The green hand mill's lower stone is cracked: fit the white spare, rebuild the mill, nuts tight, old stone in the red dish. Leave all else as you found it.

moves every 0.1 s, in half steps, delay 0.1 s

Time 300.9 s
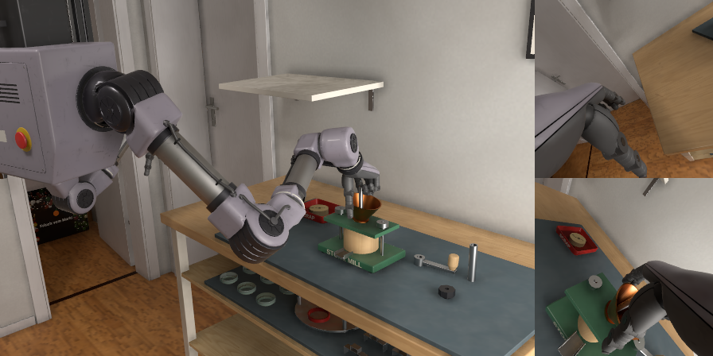C518 R549625567510599503550492586096t515490624i526604625m505604625r489540566l473537559e488605481 L401626678500600500443500418096t515512623i526395624m505394625r484394622l460398603e358620596

R519492491513498529500
R519490491513498529500
R512492495511500523500
R508494498507500516500
R504498498503500510500
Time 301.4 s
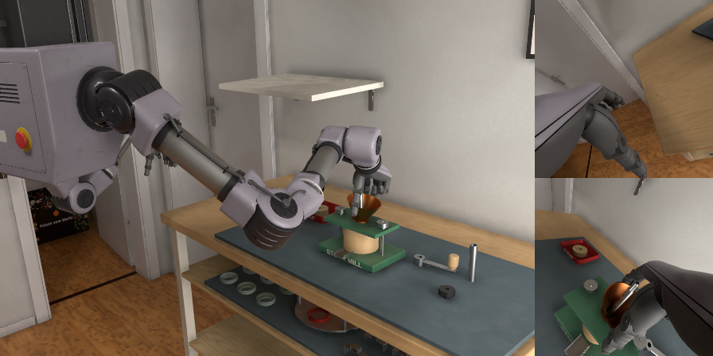C518 R552623566487598513551495586096t515490624i526604625m505604625r489540566l473537559e496595477 L401626678500600500443500418096t515512623i526395624m505394625r484394622l460398603e358620596

hold
hold
R500500500502500500500
hold
hold
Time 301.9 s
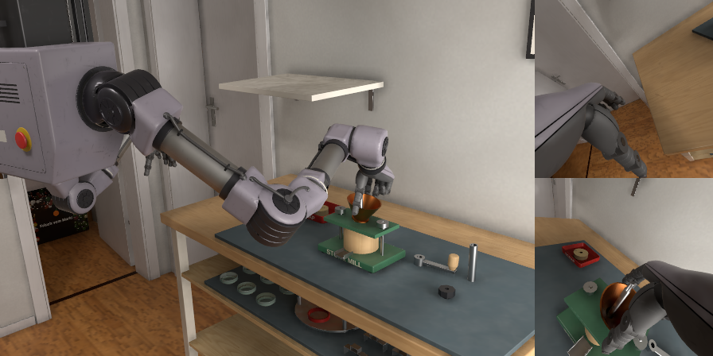C518 R552623566483598514551496586096t515490624i526604625m505604625r489540566l473537559e497594477 L401626678500600500443500418096t515512623i526395624m505394625r484394622l460398603e358620596

R500498498t500505501i500495501m500498500
R502498498502500500500t500508501i499492501m500495500
Ri499489501m500491500
Rt500504500i500496500m500490500
Rt500503500i500497500m500495500
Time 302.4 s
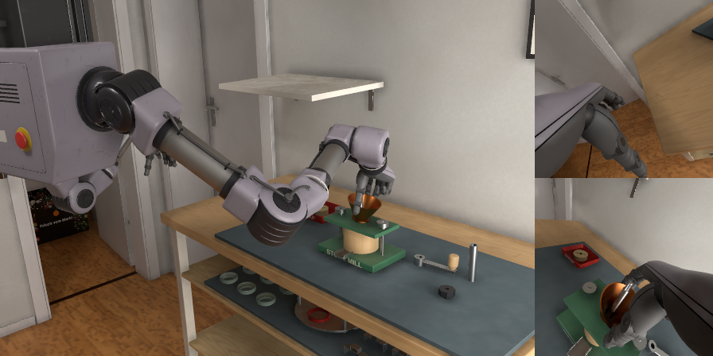C518 R553623566483597515551495586086t515497625i525596626m505599625r489540566l473537559e497593476 L401626677500600500443500418096t515512623i526395624m505394625r484394622l460398603e358620596

Rt500499500i500503500m500496500
Rt500504501i500498500m500499500r500500499
Rt500509501i500495500m500497500r500500497l500501498
Rt501516501i499491501m500494500l500500497
Rr500500497
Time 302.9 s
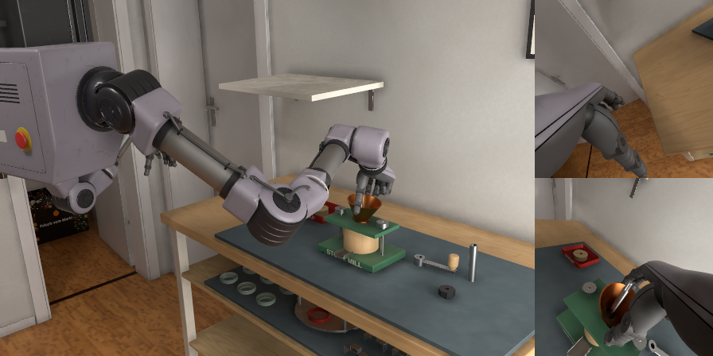C518 R552623566483597515551495586079t515499625i525594625m505593625r489540564l473538558e497593476 L401626678500600500443500418096t515512623i526395624m505394625r484394622l460398603e358620596

R500498500t501514501i499491501m500493500r500500497l500500498
R500496498r500500497l500500498
R502496496r500500497l500500498
R504498496m500494499r500501497l500500498
hold
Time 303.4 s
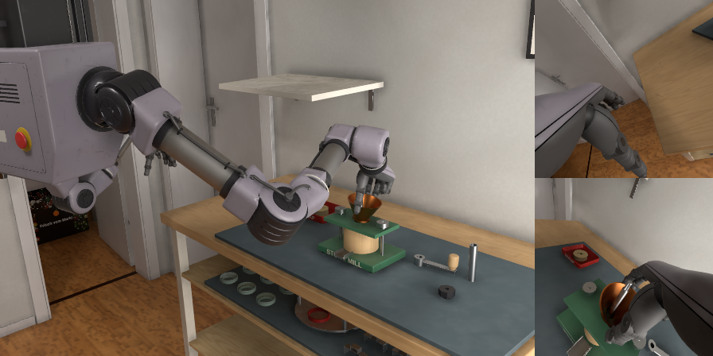C518 R553622565483597515551495586077t515501625i525594626m505592626r489540560l473538555e497593476 L401626678500600500443500418096t515512623i526395624m505394625r484394622l460398603e358620596

R498500502498500498500r500501498l500501498
R496500504494500494500
R494502506490500491500r500501498l500501498
R494502506491500489500
R494502508489500489500
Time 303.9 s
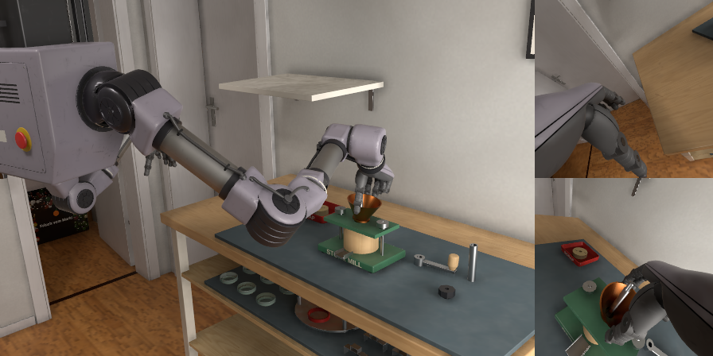C518 R552623566487599511551497586077t515501625i525594626m505592625r488542557l473539552e496596478 L401626678500600500443500418096t515512623i526395624m505394625r484394622l460398603e358620596

R494502506489498487500r500501499l500501499
R494502508489498487500
R494502508489500487500
R494502508491500489500
R496502506494500494500
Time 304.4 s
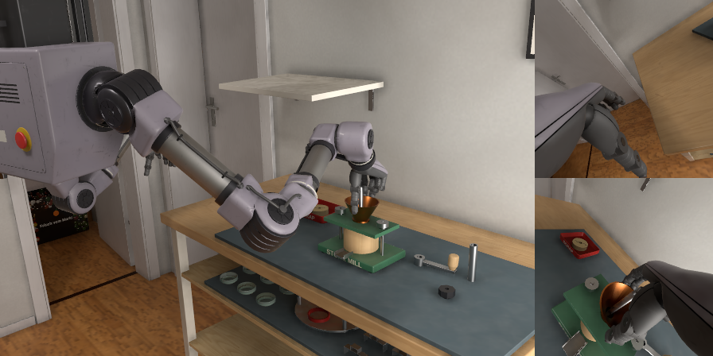C518 R551623567497600503550499587077t515501625i525594626m505592625r488543556l472540551e493601484 L401626678500600500443500418096t515512623i526395624m505394625r484394622l460398603e358620596

hold
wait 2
Rt500510501i500494501m500496500
Rt500503500i500498500m500499500
Rt500499500i500501500m500501500
hold
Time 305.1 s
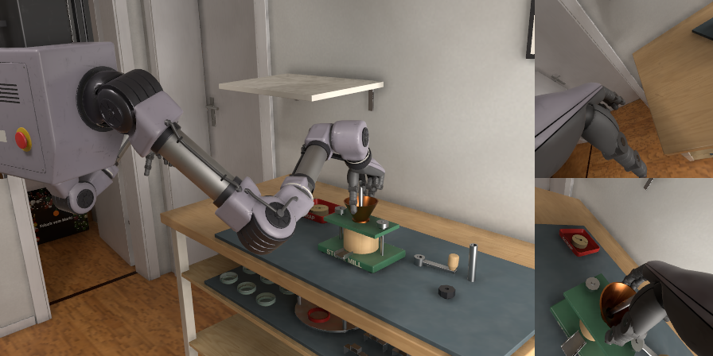C518 R550623567500600500550500587079t514499625i525594625m505592625r488543556l472540551e491603486 L401626678500600500443500418096t515512623i526395624m505394625r484394622l460398603e358620596

Ri500501500m500501500
Rt500500501i500501500m500501500
Rt500498500i500503500m500503500
Rt501493499i501507500m500509500r500499503l500499502
Rt501491498m500511500r500499505l500499504
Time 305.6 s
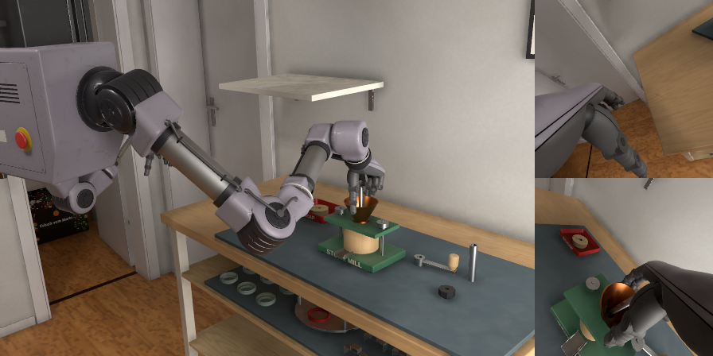C518 R550624567500600500550500587088t515495625i525599626m505596625r488542556l472539551e491603486 L401626678500600500443500418096t515512623i526395624m505394625r484394622l460398603e358620596

Ri500505499r500499506l500499505
Rt500498500r500499506l500499505
Rr500499505l500499504
R500498500r500499504l500499503
R500488500l500500502
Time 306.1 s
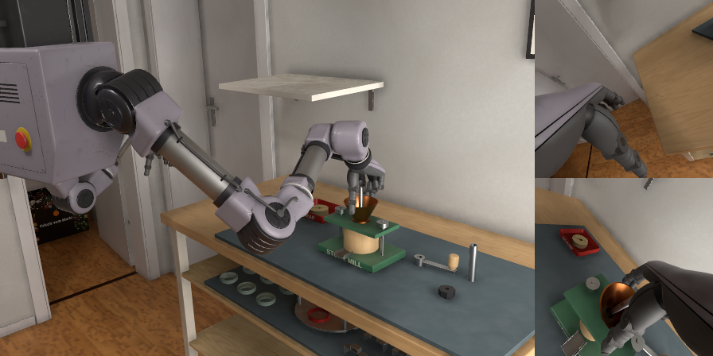C518 R550623567500600500550500587096t515489623i526604625m505604625r489540565l473538558e491603486 L401626678500600500443500418096t515512623i526395624m505394625r484394622l460398603e358620596

R500478500
R500474500
R500476500
R500484500
hold
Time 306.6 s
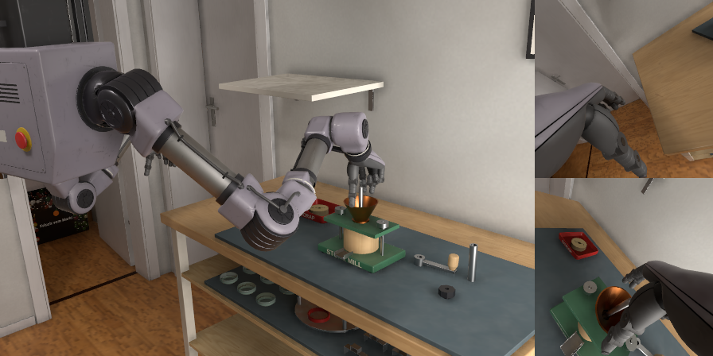C518 R550618567500600500550500587096t515490623i526604625m505604625r489540566l473538559e494600486 L401626678500600500443500418096t515512623i526395624m505394625r484394622l460398603e358620596

hold
hold
R510496493500504500500t500505501i499494501m500496500
R525490483500510500500t500509501i499491501m500493500
R548480468498516500500t500512501i499489500m500490500
R564476455498522500500t500510500i499489500m500489500
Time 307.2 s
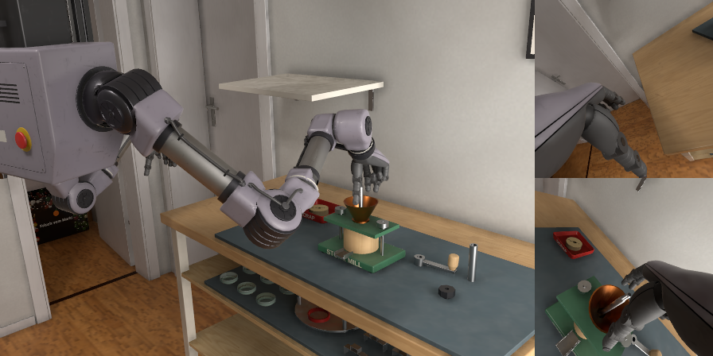C518 R555616564500600500555500583085t515497624i525595626m505598625r489540566l473538559e496597484 L401626678500600500443500418096t515512623i526395624m505394625r484394622l460398603e358620596

R581478444500528500500i499490500m500489500
R585488440500530500500i499489500m500489500
R585496440500530498500t500488498i499489500m500489500
R583506442500530498500i499489500m500489500
R585518442500534500500i500495500m500489500
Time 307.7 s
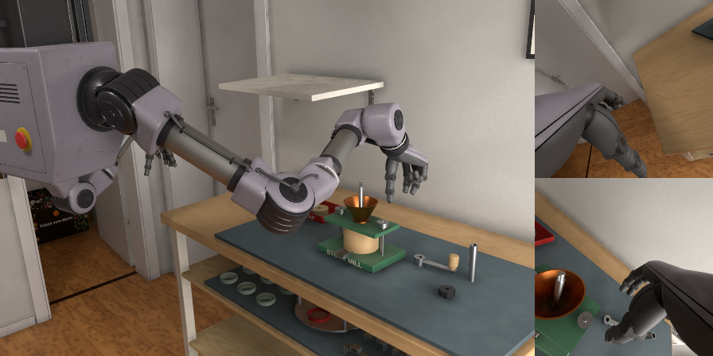C518 R577613550500600500575500567070t515495625i523578626m505580625r489540566l473538559e501589480 L401626678500600500443500418096t515512623i526395624m505394625r484394622l460398603e358620596

R585528442500536500500i500495500m500495500
R583540444498534498500t500501500i500499500
R581548446498532498500t500506501i500497499m500500499
R577554448498530498500t500502500i500498500m500498500
R573554452498528498500t500503500
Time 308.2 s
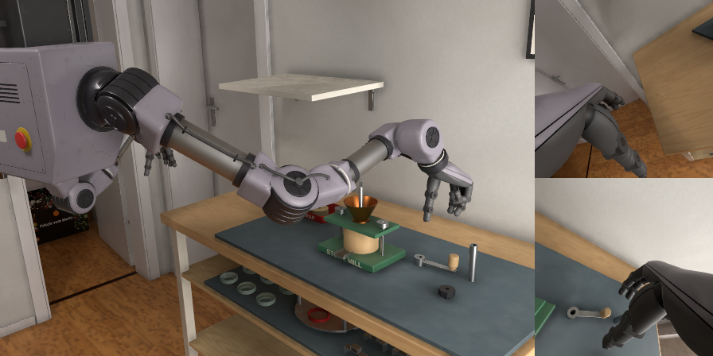C518 R598623535499600500591501542063t515496625i523573625m505574625r489540566l473538559e504588491 L401626678500600500443500418096t515512623i526395624m505394625r484394622l460398603e358620596

R558544461498522498500t500505499
R544536470500518498500t500509500m500499500
R527522483498510498500t500510500
R517516491498506498500t499511500
R508506496t500511500
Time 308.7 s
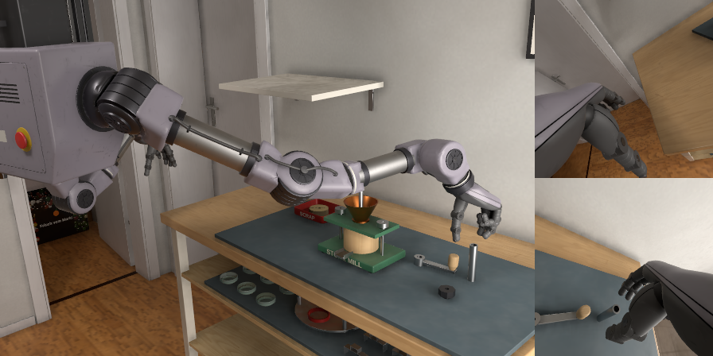C518 R608631528499600500596501530052t515505625i523572626m505573625r489540566l473538559e507585501 L401626677500600500443500418096t515512623i526395624m505394625r484394622l460398603e358620596

R504504498t500511500
Rt500507500
Rt500505499i500497499m500497499r500500499
Rt500501500i500500499m500499500r500500501
Rt500503500i500501500
R500502500t500504500i500500501m500499500r500500501
